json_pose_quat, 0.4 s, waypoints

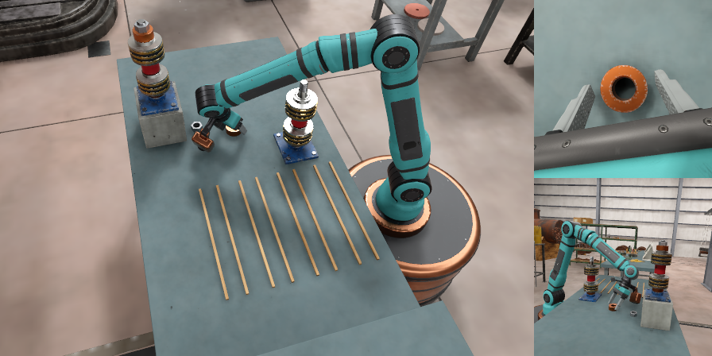R 636 -313 26, -39 -31 -87, -61 79 0, 80. Camera 890 746 1111, -22 -58 -79, -95 30 4
{"arm": {"position": [0.636, -0.313, 0.026], "rotation": [0.244, 0.311, -0.915, 0.084], "gripper": 0.080}}

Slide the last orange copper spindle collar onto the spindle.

{"arm": {"position": [0.635, -0.313, 0.020], "rotation": [0.243, 0.311, -0.915, 0.084]}}
